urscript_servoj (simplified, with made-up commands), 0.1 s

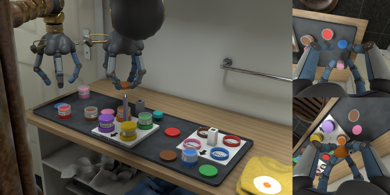R joints -15 16 -25 79 6 -93 40, 562 71 160, 0 -1 -100, 100 -2 0, 46, tips 0 -32 178, 33 0 178, 0 33 178, -32 0 178. L joints 9 2 5 90 0 -92 -55, 540 349 122, 0 0 -100, -74 67 0, 61, tips 0 40 179, 41 0 179, 0 -40 179, -40 0 178. Torso joints 762. Base. Camera -342 -539 571, 80 46 -39, 50 -86 1
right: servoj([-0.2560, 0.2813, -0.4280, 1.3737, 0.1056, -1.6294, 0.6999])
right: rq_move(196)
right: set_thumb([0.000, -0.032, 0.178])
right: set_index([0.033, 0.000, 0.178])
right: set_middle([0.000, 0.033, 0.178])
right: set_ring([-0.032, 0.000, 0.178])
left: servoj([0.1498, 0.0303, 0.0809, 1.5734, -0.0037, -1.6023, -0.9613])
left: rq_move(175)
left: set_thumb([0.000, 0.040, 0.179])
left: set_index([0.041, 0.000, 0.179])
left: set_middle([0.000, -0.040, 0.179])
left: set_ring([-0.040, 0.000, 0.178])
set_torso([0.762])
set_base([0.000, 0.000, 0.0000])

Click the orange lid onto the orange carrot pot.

right: servoj([-0.2713, 0.2809, -0.4184, 1.3228, 0.1088, -1.5750, 0.7618])
right: rq_move(215)
right: set_thumb([0.000, -0.026, 0.175])
right: set_index([0.022, 0.000, 0.174])
right: set_middle([0.000, 0.024, 0.174])
right: set_ring([-0.023, 0.000, 0.174])
left: servoj([0.1495, 0.0298, 0.0806, 1.5744, -0.0034, -1.6025, -0.9607])
left: set_thumb([0.000, 0.041, 0.179])
left: set_middle([0.000, -0.041, 0.179])
